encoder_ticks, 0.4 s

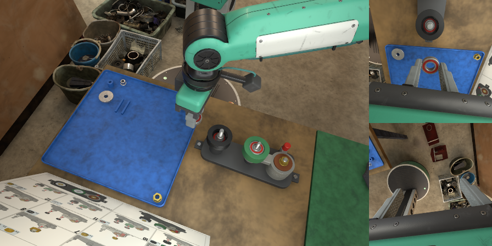R joints 117 76 -84 123 -66 113 -128, 398 -380 1161, 0 1 -100, 0 -100 -1, 110. L joints 116 46 -118 116 -77 75 -26, 516 213 987, 0 0 -100, 100 1 0, 34. Torso joints 605. Camera 822 317 1472, -48 -20 -85, -44 89 4
3379,2916,1093,3443,1302,3332,589,110,3373,2575,708,3364,1172,2901,1750,34,605

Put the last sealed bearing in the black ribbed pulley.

3378,2916,1092,3442,1300,3331,588,110,3397,2679,682,3391,1153,2930,1681,0,605
